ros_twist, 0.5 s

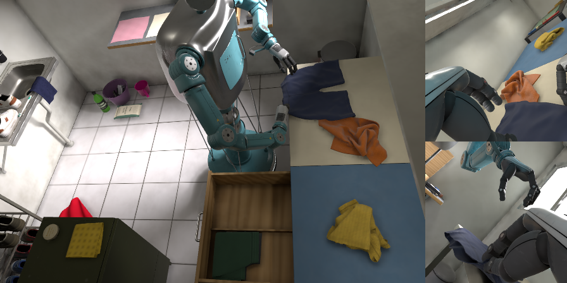R 352 -27 852, -1 72 -69, 0 69 72, 0, tips 12 40 124, 22 47 124, 3 49 125. L 341 102 988, 38 -21 -90, -79 44 -44, 47, tips 15 -16 124, 21 -78 125, 4 -78 125. Base. Camera 688 -1013 2121, -39 46 -79, 90 36 -24

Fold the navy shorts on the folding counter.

right_twist: {linear: {x: 0.000, y: 0.001, z: 0.002}, angular: {x: 0.00, y: 0.00, z: 0.00}}
right_gripper: {position: 0.000}
right_thumb: {thumb_x: 0.000, thumb_y: 0.000, thumb_z: 0.000}
right_index: {index_x: 0.000, index_y: 0.000, index_z: 0.000}
right_middle: {middle_x: 0.000, middle_y: 0.000, middle_z: 0.000}
left_twist: {linear: {x: 0.001, y: 0.000, z: -0.027}, angular: {x: 0.00, y: 0.00, z: 0.00}}
left_gripper: {position: 0.047}
left_thumb: {thumb_x: 0.000, thumb_y: 0.000, thumb_z: 0.000}
left_index: {index_x: 0.000, index_y: 0.000, index_z: 0.000}
left_middle: {middle_x: 0.000, middle_y: 0.000, middle_z: 0.000}
cmd_vel: {linear: {x: 0.000, y: 0.000}, angular: {z: 0.000}}
